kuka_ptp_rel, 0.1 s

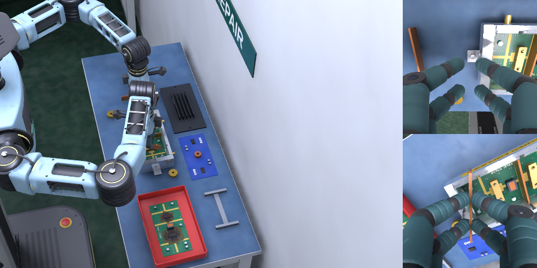R joints 95 33 -91 104 95 -91 6, 440 -82 904, -1 0 -100, 41 91 0, 0, tips 19 -6 130, 19 8 130, -19 8 130, -19 -6 131. L joints 92 37 -91 102 -89 90 -24, 464 115 883, 0 0 -100, 1 -100 0, 11, tips 19 14 130, 19 -14 131, -19 -14 131, -19 14 131. Torso joints 608. Base. Camera 254 -1244 2349, 19 61 -77, 96 -26 3

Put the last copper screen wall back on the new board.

R: PTP_REL {A1 -0.51, A2 -1.46, A3 -0.44, A4 -2.05, A5 -0.61, A6 0.59, A7 -5.79}
L: PTP_REL {A1 -0.61, A2 3.34, A3 -0.36, A4 0.98, A5 -0.69, A6 -0.63, A7 -2.35}
L: SET_thumb({thumb_x 0.0, thumb_y 0.5, thumb_z 1.0})
